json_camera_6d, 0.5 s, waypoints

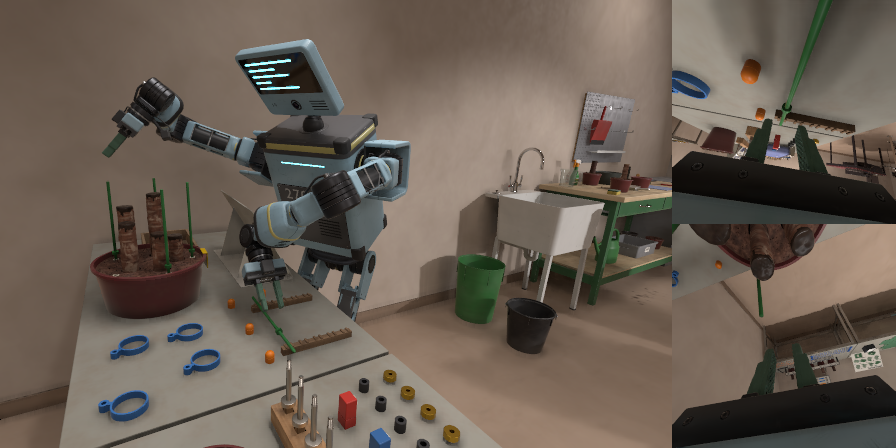R -631 -200 1023, -61 79 -7, 42 24 -88, 24. L -168 215 976, 31 86 -41, 88 -9 47, 33. Base. Camera 1301, 4 -97 -25
{"right": {"position": [-0.631, -0.200, 1.023], "rotation": [0.670, 0.570, 0.476, 0.416, 0.243, -0.876], "gripper": 0.024}, "left": {"position": [-0.168, 0.215, 0.976], "rotation": [-0.368, 0.506, 0.780, 0.877, -0.090, 0.472], "gripper": 0.033}, "base": [0.000, 0.000, 0.000]}

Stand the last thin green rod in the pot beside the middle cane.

{"right": {"position": [-0.631, -0.200, 1.023], "rotation": [0.670, 0.569, 0.477, 0.416, 0.243, -0.876], "gripper": 0.024}, "left": {"position": [-0.169, 0.270, 0.991], "rotation": [-0.385, 0.507, 0.771, 0.864, -0.097, 0.495], "gripper": 0.030}, "base": [0.000, 0.000, 0.000]}
